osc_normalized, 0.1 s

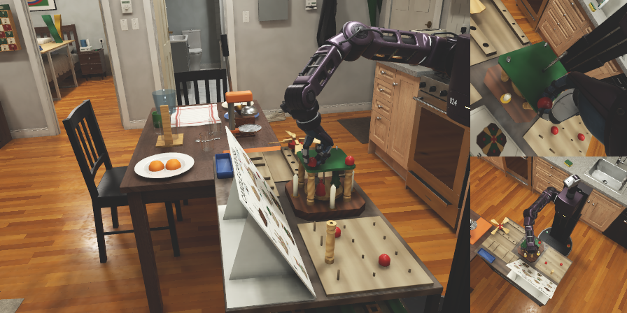R 518 -26 165, 25 7 -97, -94 -24 -25, 19, tips 14 23 104, 21 54 106, 6 55 105, -9 36 47, -18 35 43. Base. Camera 800 914 617, -6 -91 -40, -99 9 -5

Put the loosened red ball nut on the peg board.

[-0.003, 0.000, 0.021, -0.003, 0.001, 0.059, 0.92, 0.000, 0.000, 0.000, 0.000, 0.000, 0.000, 0.000, 0.000, 0.000, 0.000, 0.000, 0.000, 0.000, 0.000, 0.000, 0.000, 0.000, 0.000]
